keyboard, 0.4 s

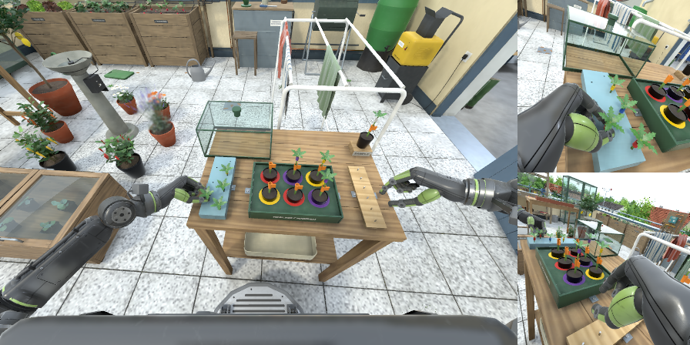R 345 428 257, -57 82 2, -53 -39 75, 10, tips 15 29 124, 15 65 125, 6 43 74, -10 40 66, -21 39 59. L -164 501 306, 82 57 0, 0 -1 -100, 0, tips 15 -35 124, 16 -55 126, 6 -43 72, -9 -40 64, -21 -39 58. Base. Head 0 52. Camera 549, 0 78 62, 100 0 0

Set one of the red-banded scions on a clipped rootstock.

R> x1 L> r36 s1 thumb 0 -2 0 index 1 2 -1 middle 0 0 -2 ring 0 0 -2 little 0 -1 -2
